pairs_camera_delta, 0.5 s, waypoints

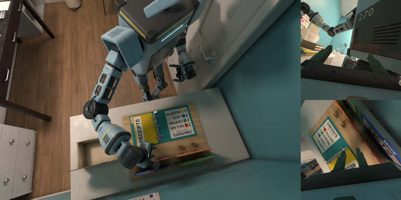R 16 282 733, 45 23 86, -20 97 -16, 32. L 170 -207 1025, -82 4 -57, -20 -95 23, 110. Base. Camera 1795, 2 -37 -93

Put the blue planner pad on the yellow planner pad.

R: position x=-25 y=+82 z=-50 rotation rx=-10.6 ry=-13.4 rz=-17.2 | L: position x=+0 y=+0 z=+0 | base forward=+0 left=+0 turn_left=+0.0
